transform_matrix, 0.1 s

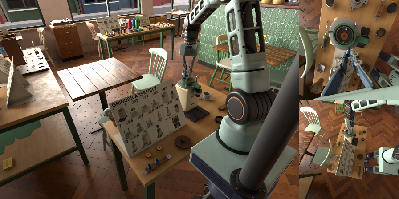R 483 -208 290, -1 0 -100, -87 -50 1, 13. Base. Camera -136 486 734, 68 -46 -57, -58 -82 -3
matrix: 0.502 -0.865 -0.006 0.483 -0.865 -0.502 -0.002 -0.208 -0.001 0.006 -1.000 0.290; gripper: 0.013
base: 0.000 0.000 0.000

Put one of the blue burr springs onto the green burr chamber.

matrix: 0.502 -0.865 -0.006 0.483 -0.865 -0.502 -0.010 -0.208 0.005 0.010 -1.000 0.285; gripper: 0.008
